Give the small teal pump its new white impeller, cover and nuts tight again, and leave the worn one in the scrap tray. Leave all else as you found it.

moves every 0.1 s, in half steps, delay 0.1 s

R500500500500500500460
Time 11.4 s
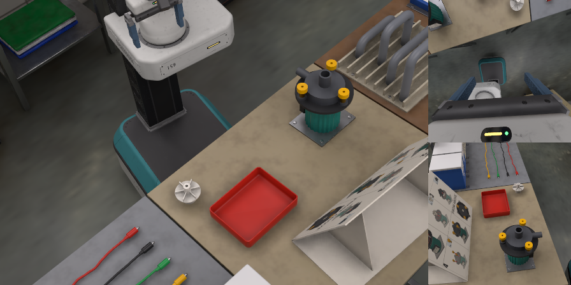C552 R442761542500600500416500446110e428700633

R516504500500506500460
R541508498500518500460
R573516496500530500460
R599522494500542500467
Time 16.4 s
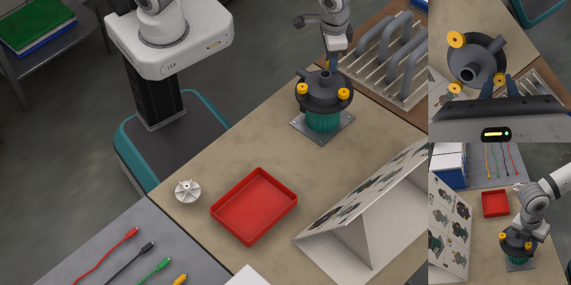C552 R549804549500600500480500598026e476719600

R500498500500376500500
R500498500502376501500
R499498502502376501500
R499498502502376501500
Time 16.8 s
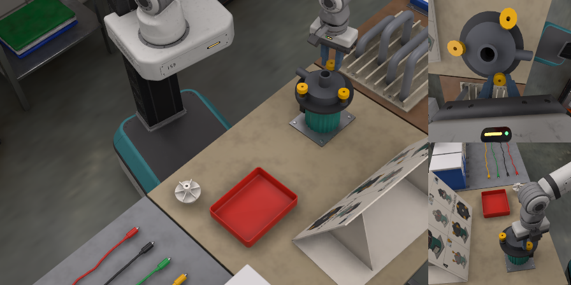C552 R549804549500600500417500556026e476719600

R499498502502376501500
R499498502502376501500
R499498502500376503500
R499498502500376503500
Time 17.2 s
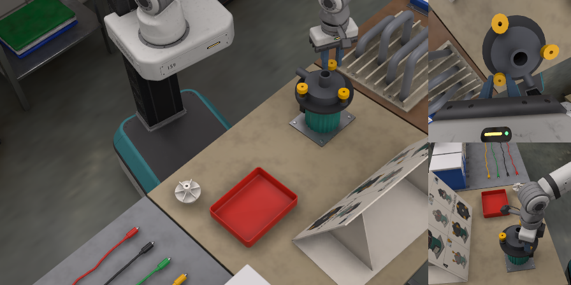C552 R549803549501600500408501461026e476719600

R499498502499376502500
R497498500499376502500
R497498500499376502500
R497498500499376502500
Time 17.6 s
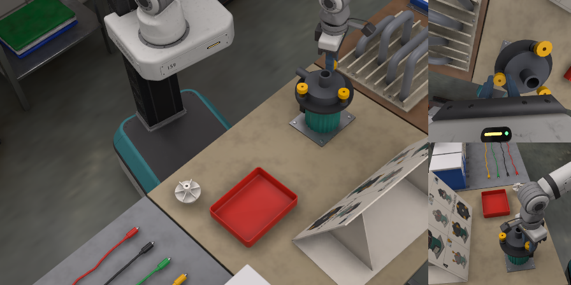C552 R549803549500600500472500404026e476719600

R497498500499376502500
R497498500499376502500
R497498500499376502500
R497498500499376502500
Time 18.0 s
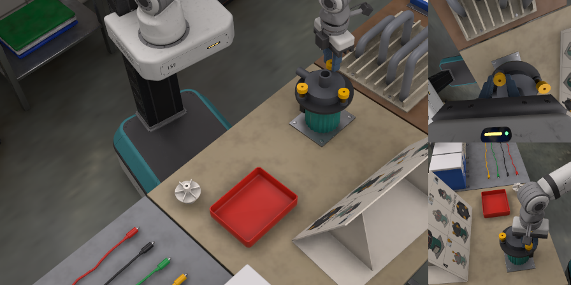C552 R549803549500600501557500417026e476719600

R498498499499376502500
R498498499500376500500
R498498499500376500500
R498498499500376500500
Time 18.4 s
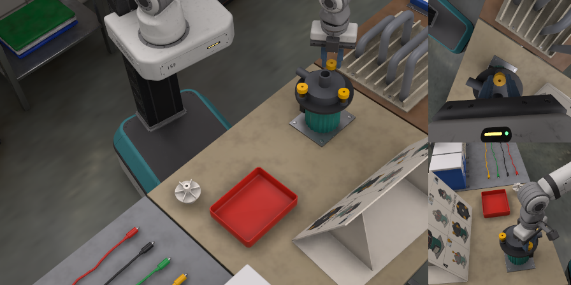C552 R549803549500600500600500492026e476719600

R498498499500376500500
R498498499500412500510
R498498499500474500508
R498498499500538500500
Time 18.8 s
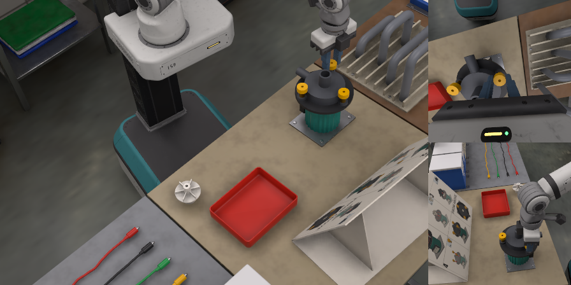C552 R549803549500600500581500559029e476719600

R500500500500588500500
R502500501500616500500
R500500500500624500500
R500500500500626500500
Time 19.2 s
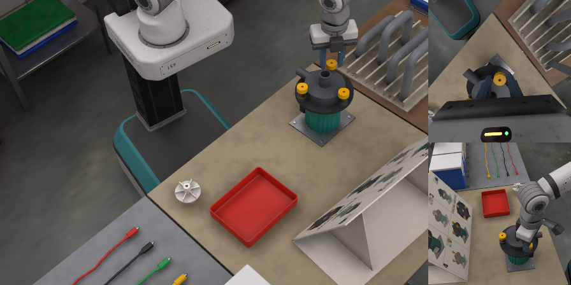C552 R549803549500600500600500499034e476719600

R499500502500626500500
R499500502500626500500
R500500500500624500500
R500500500500624500500
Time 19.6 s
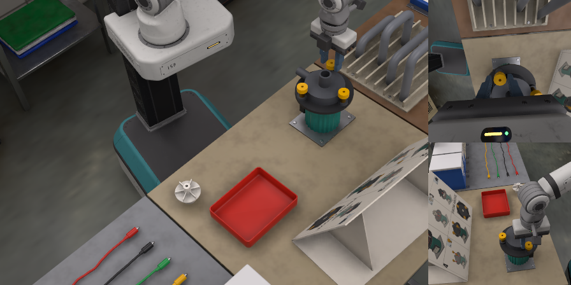C552 R549803549500600500562500421034e476719600

R500500500500626500500
R500498500500626500500
R500498500500626500500
R500500500500624500500
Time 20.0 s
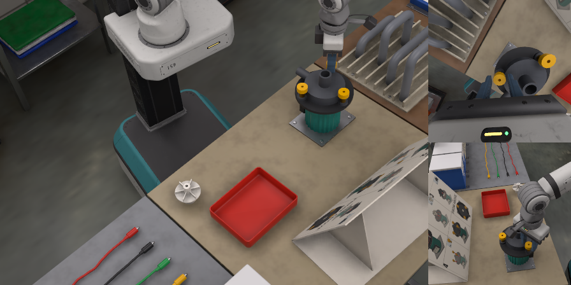C552 R549803549500600500477500403034e476719600

R500500500500624500500
R500500500500626500500
R500500500500626500500
R499500502500626500500
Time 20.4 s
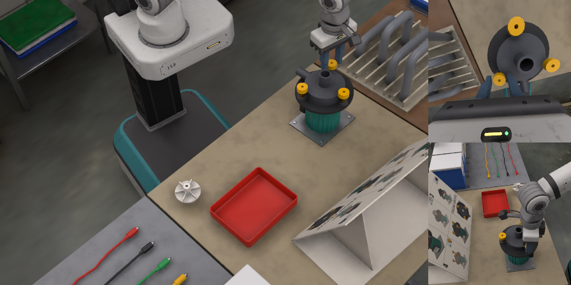C552 R549803549500600500410500457034e476719600

R499498502500624500500
R500498500500624500500
R500500500500626500500
R500500500498626499500
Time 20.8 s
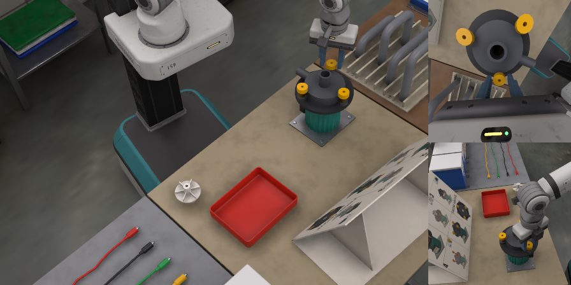C552 R549803549500600500410500544034e476719600

R500500500498626499500
R500498500500598500500
R500500500500550500500
R500500500500514500500
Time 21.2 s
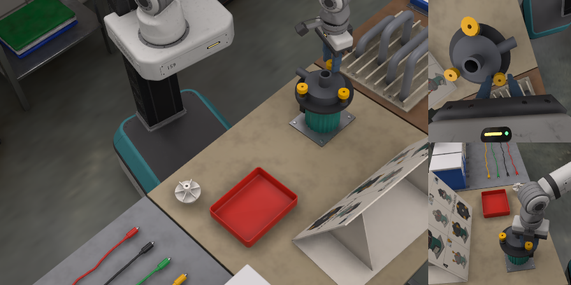C552 R549803549500600500466500594034e476719600

hold
hold
R500500500500484500481
R499500502500464500500
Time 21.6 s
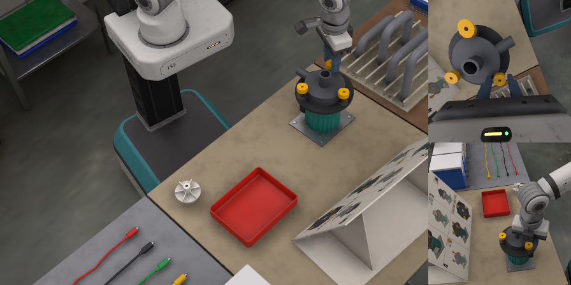C552 R549803549500600500467500594034e476719600

R499500502500428500500
R500498500500396500500
R499498502500378500500
R499498502500374500500
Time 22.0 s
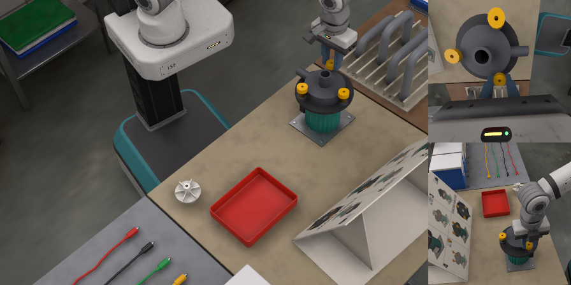C552 R549803549500600500421500561026e476719600

R499498502502374501500
R499498502502374501500
R499498502502374501500
R499498502502374501500
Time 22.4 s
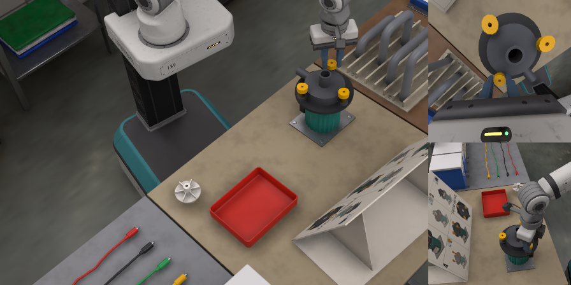C552 R549803549500600500403500476026e476719600

R499498502499374502500
R497498500499376502500
R497498500499376502500
R497498500499374502500
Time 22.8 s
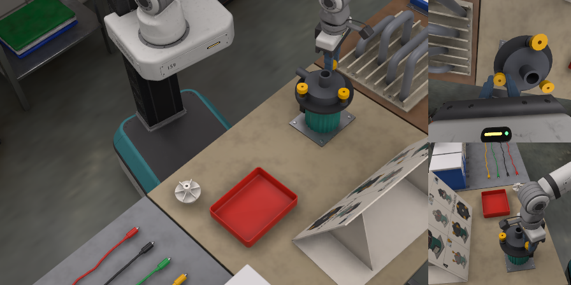C552 R549803549501600500458500409026e476719600

R497498500499374502500
R497498500499374502500
R497498500499374502500
R497498500499374502500
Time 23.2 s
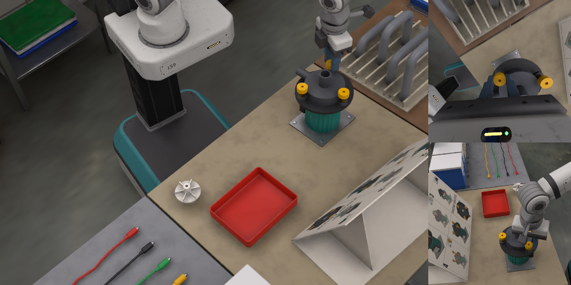C552 R549803549500600500545500411026e476719600

R497498500499376502500
R497498500499376502500
R498498499499374502500
R498498499500374500500
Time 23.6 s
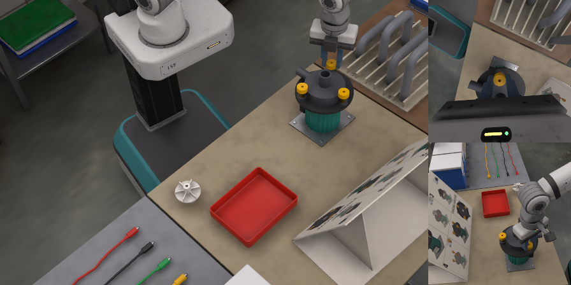C552 R549803549500600500598500479026e476719600

R498498499500374500500
R498498499499386502510
R498498499500440500509
R500498500500504500500
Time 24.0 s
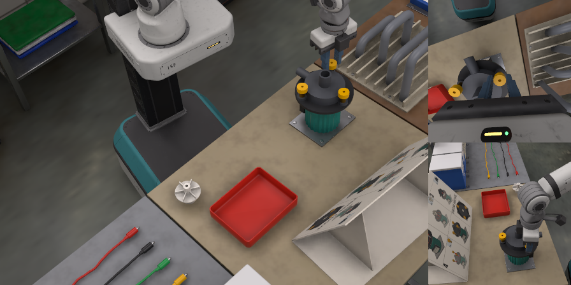C552 R549803549500600500582500558033e476719600

R500500500500566500500
R500500500500606500500
R499500502500622500500
R499500502500624500500
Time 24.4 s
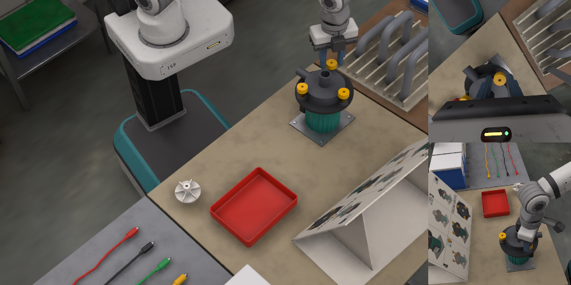C552 R549803549500600500599500510035e476719600

R500500500500626500500
R500500500500626500500
R500500500500626500500
R500500500500626500500
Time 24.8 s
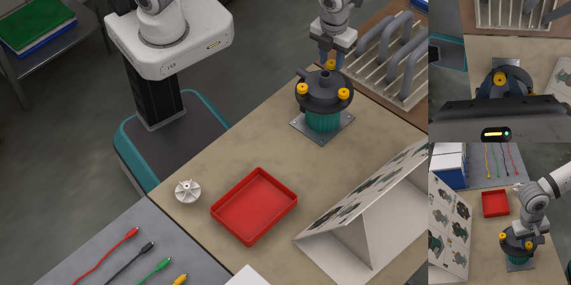C552 R549803549500600500570500429035e476719600

R500498500500626500500
R500500500500624500500
R500500500500624500500
R499500502500626500500
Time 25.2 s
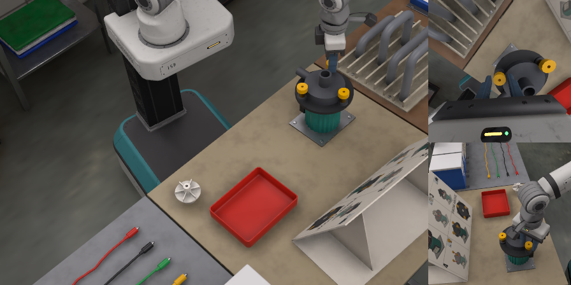C552 R549803549500600500488500401035e476719600

R500498500500626500500
R500498500500624500500
R500500500500624500500
R500500500500626500500
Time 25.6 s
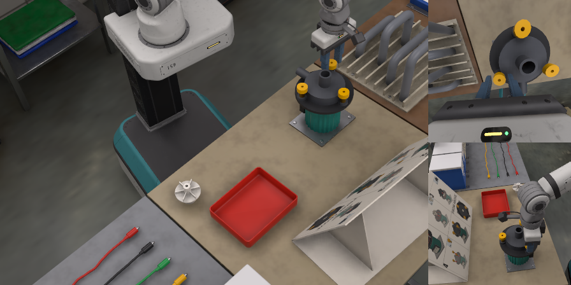C552 R549803549500600500415500447035e476719600

R499500502500626500500
R500500500500626500500
R500500500498626499500
R500500500498624499500
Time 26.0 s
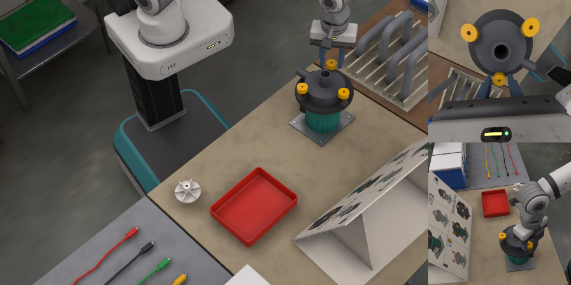C552 R549803549500600500406500534035e476719600

R499498502500624500500
R500498500500614500481
R500500500500560500500
R500500500500496500500
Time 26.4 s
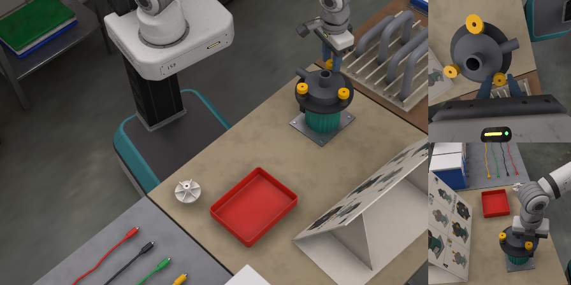C552 R549803549500600500461500592030e476719600

R500500500500434500500
R500500500500396500500
R499500502500378500500
R499500502500374500500
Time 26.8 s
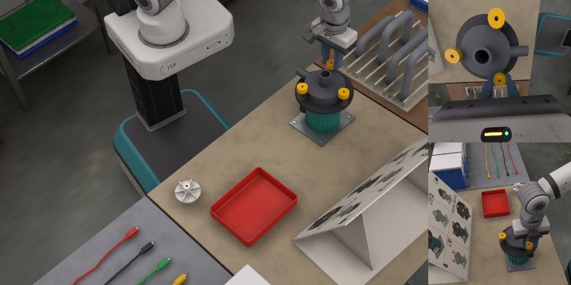C552 R549803549500600500428500569026e476719600

R499500502500374500500
R499500502502374501500
R499500502502374501500
R499500502502374501500
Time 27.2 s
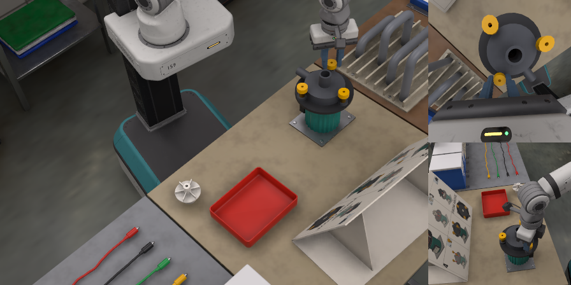C552 R549803549500600500403500476026e476719600

R499500502500376500500
R497500500500376500500
R497500500499374502500
R497500500500374503500
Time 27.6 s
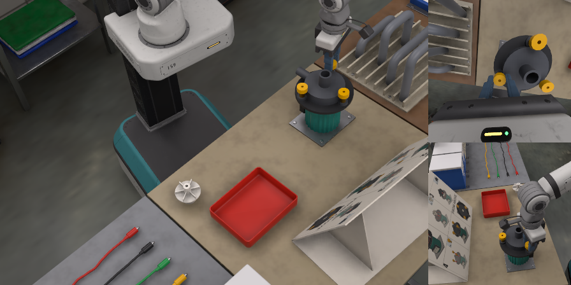C552 R549803549501600500448500415026e476719600

R497500500500374503500
R497500500499374502500
R497500500500374500500
R497500500500376500500
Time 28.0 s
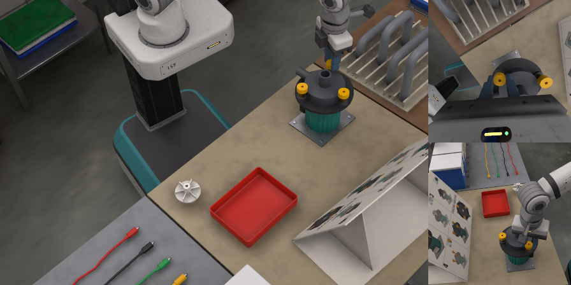C552 R549803549500600500545500411026e476719600

R497500500500376500500
R497500500499374502500
R498500499499374502500
R498500499500374500500
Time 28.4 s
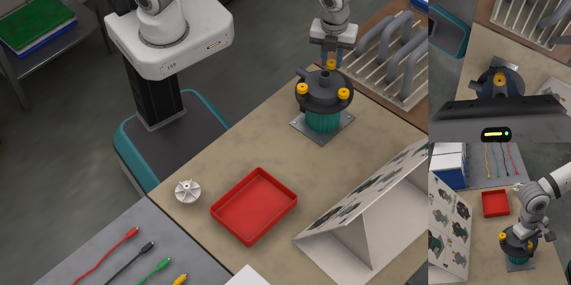C552 R549803549500600500598500479026e476719600

R498500499500374500500
R498500499500382500500
R498500499500424500500
hold
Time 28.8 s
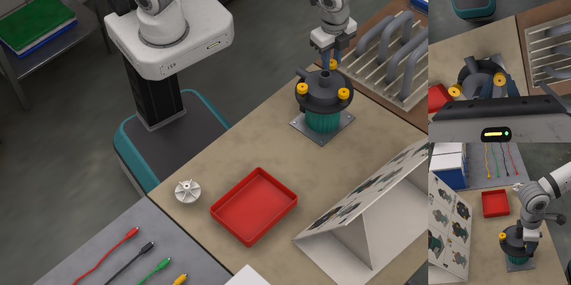C552 R549803549500600500580500560026e476719600

hold
hold
R498500499499516502510
R498500499499536502509
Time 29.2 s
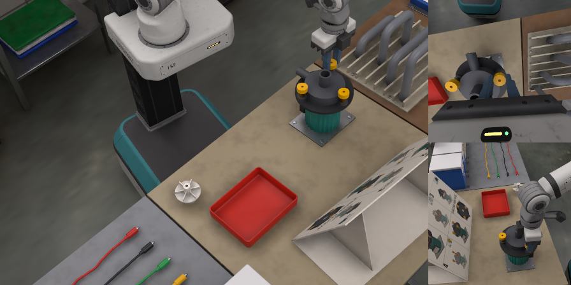C552 R549803549500600500578500563026e476719600

R500500500500572500500
R502498501500604500500
R500498500500622500500
R500500500500626500500
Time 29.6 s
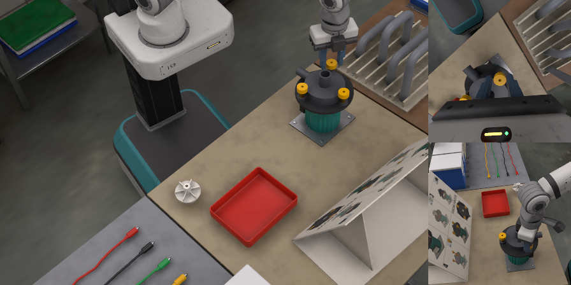C552 R549803549500600500599500511035e476719600

R499500502500626500500
R499500502500626500500
R500500500498626499500
R500500500498624499500
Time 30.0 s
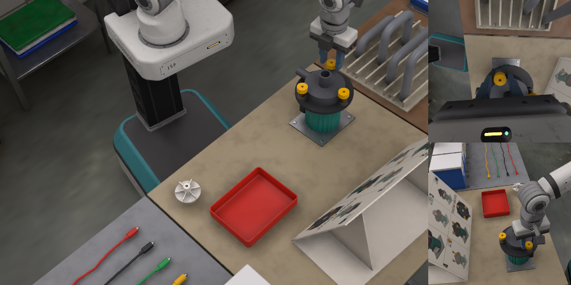C552 R549803549500600500570500429035e476719600

R500498500500624500500
R500498500500626500500
R500500500500626500500
R500500500500626500500
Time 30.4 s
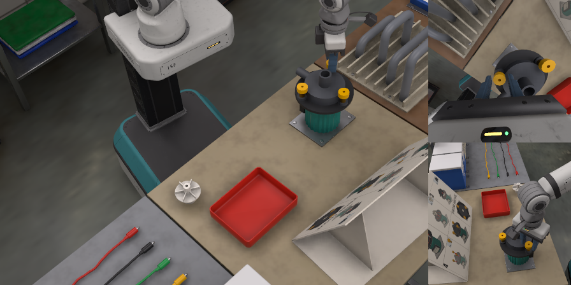C552 R549803549500600500488500401035e476719600

R500500500500624500500
R500500500500624500500
R499500502500626500500
R499498502498626499500
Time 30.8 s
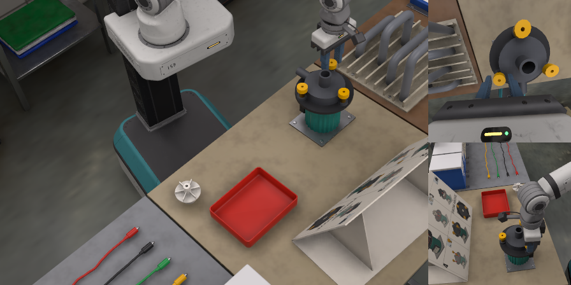C552 R549803549500600500415500447035e476719600

R500500500498626499500
R500500500500624500500
R500500500501624498500
R500498500498626499500
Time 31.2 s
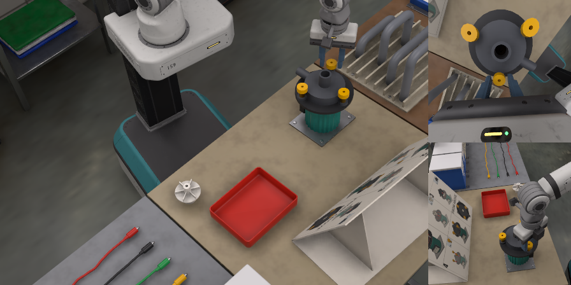C552 R549803549499600500406499533035e476719600

R500498500498626499500
R500500500500626500500
R500500500500626500500
R500500500500614500481
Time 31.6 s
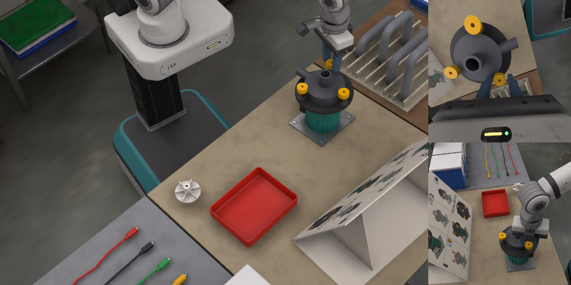C552 R549803549500600500457500590035e476719600

R499498502498560499500
R500500500500494500500
R500500500500434500500
R500500500500396500500
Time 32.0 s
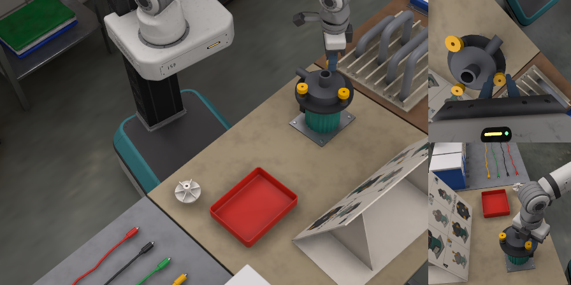C552 R549803549500600500494500600027e476719600

R500500500500378500500
R500500500500374500500
R499500502502374501500
R499500502502374501500
